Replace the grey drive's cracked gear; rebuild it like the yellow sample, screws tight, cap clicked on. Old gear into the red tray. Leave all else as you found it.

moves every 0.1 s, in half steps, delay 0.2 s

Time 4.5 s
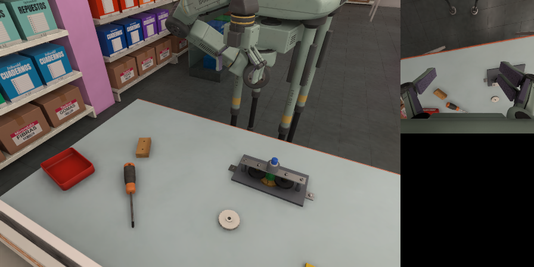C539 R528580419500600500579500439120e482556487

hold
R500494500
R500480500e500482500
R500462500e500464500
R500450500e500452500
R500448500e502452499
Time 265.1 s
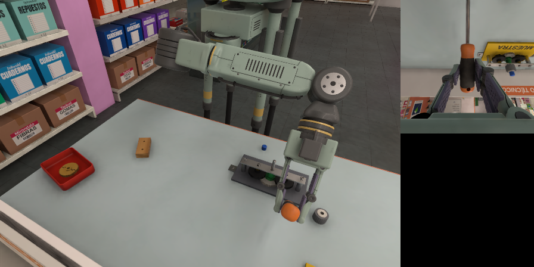C539 R544602318471577444589500455031e484553398

R520474535530502483500
R520476535530502483500
R520480535530500483500
R518484536531500485500
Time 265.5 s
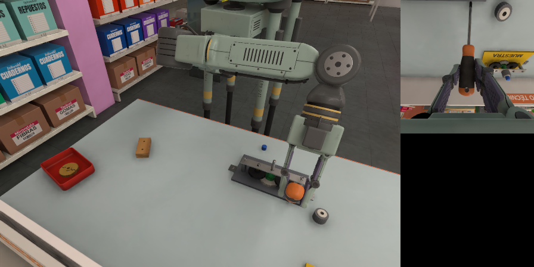C539 R548596325480590461589500454030e485552398

R519486537532500484500
R521490539533500486500
R521494539532500487500
R519498540531500485500
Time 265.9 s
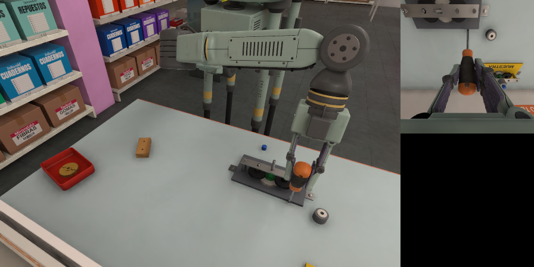C539 R552593332491597480589499454030e487554397

R516502535527500487500
R513504527524500489500
R508504516516500495500
hold
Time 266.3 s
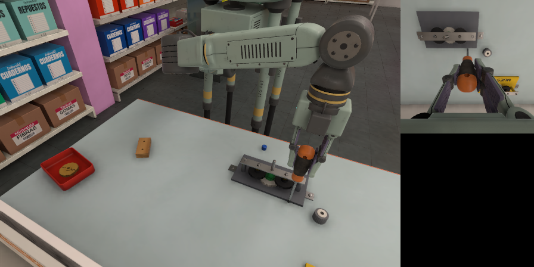C539 R555591339500600497589499454030e488556395

hold
hold
R498498501
R498490501504498500500
R500480500503486501500
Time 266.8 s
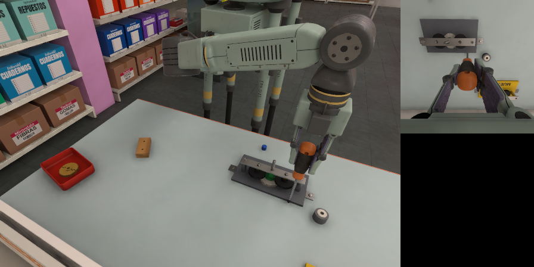C539 R556591340501600499589499454029e488556395

R501472502500468500500
R503460505498442501500
R505448511498420501500
R509444525498402501500
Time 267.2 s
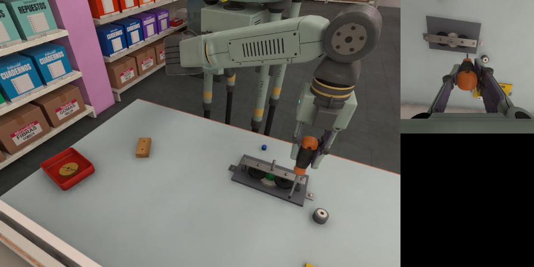C539 R556586341501600501597500475029e490555395

R512446537498396501500
R515460542500404500500
R515474542500420500500
R511492531500446500500
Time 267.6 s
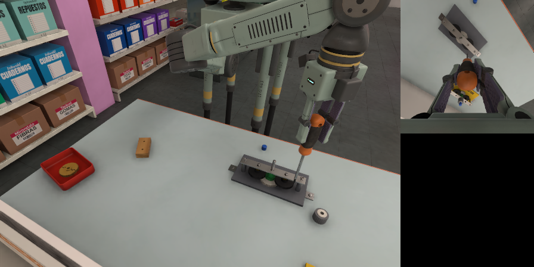C539 R558575347500600499590500543029e492553395

R506504517500468500500
hold
R501504502502496499500
hold
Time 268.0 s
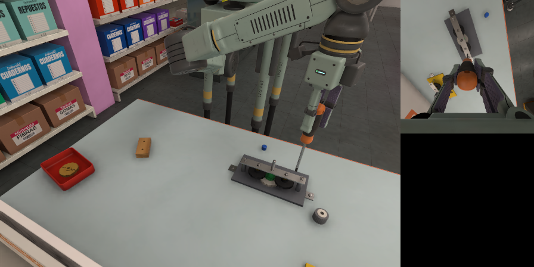C539 R560575352500600499575500566029e491554394

R500498500500500500500
hold
R507500493
R517504486501500502500
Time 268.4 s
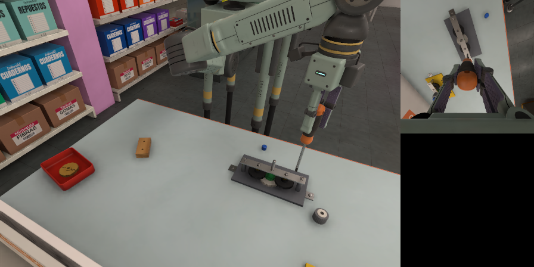C539 R560575352501600500575500566029e491554394

R522508483
R519510485
R509512492498500501500
R503514498
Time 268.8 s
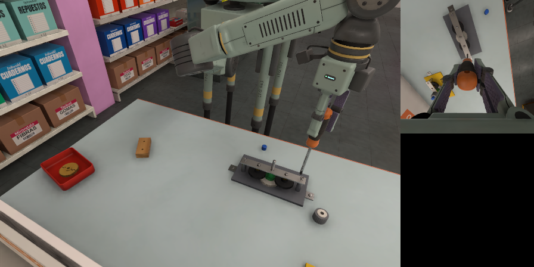C539 R564576349500600500575500566029e496554393

R500510500
R500504500
hold
hold
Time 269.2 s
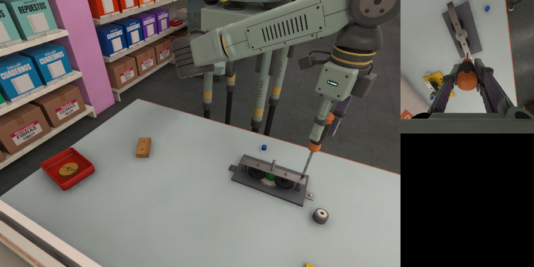C539 R564578348499600500575501566029e495555392

R500502500500548500500
R500502500500596500500
R501502502500622500500
R501502502500622500500
R503502501500620500500
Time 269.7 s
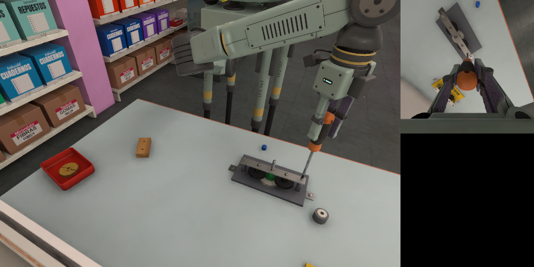C539 R564578349500600500596500528029e495552394

R502502499500622500500
R502502499500624500500
R502502499500622500500
R502502499500624500500e500480512
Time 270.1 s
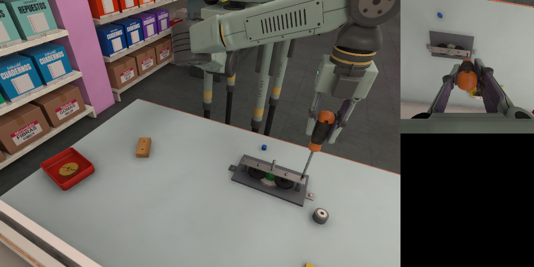C539 R565578349500600501584500445029e494547397

R502502499500622500500e500492504
R502502499500624500500e500498500
R501502497500622500500e502500499
R501502497500624500500e502502499
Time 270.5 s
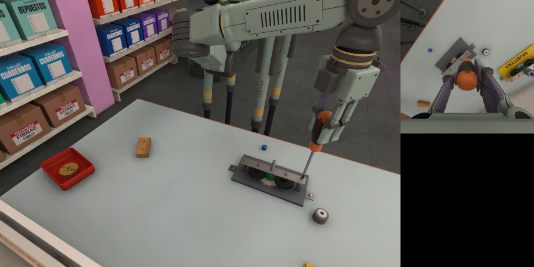C539 R565578349501600500512500401029e494544398

R501502497500620500500e502502499
R501502497500624500500e501502497
R501502497500624500500e501502497
R499502498500622500500e501502497
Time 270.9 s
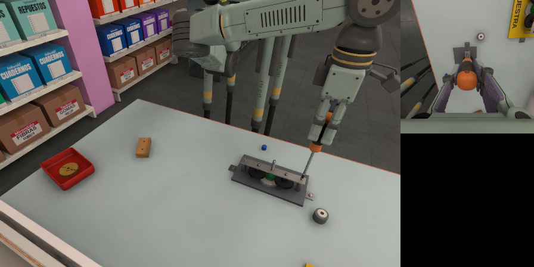C539 R565578348501600500431500427029e494545398

R499502498500620500500e500502500
R497502499500622500500
R497502499500626500500e498500501
R497502499500622500500e499502498
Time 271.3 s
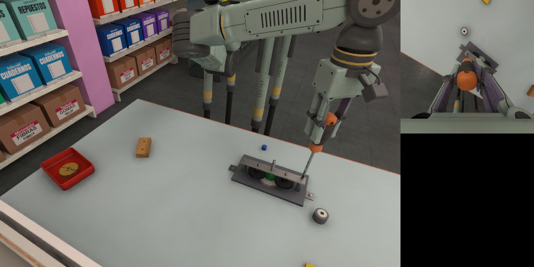C539 R565578348500600499400500506029e495544399

R497502499500624500500e500508496
R498502501500624500500e500498500
R498502501500620500500e499504498
R498502501500622500500
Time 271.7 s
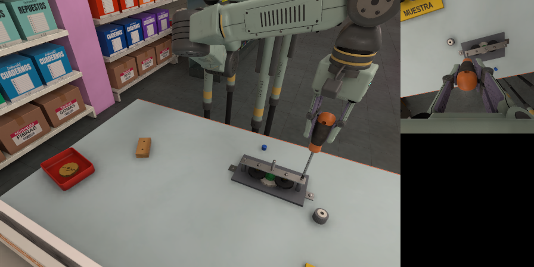C539 R564578348500600499441501581029e494544399

R498502501500616500500
R500502500500574500500e501486509
hold
hold
